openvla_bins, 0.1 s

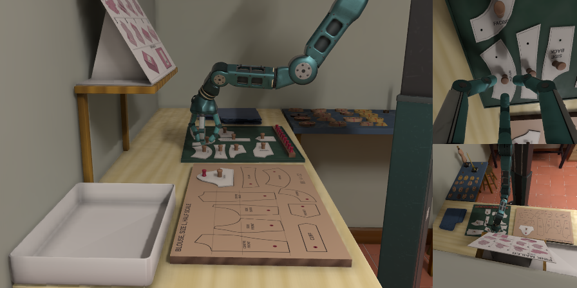R -43 -18 1563, 0 96 27, 80 16 -58, 34, tips 0 -26 152, 22 13 152, -22 13 152. Base. Camera 455, 0 -96 -27

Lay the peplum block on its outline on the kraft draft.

128 134 129 128 128 128 55 128 130 129 126 127 128 129 127 128 128 128 128
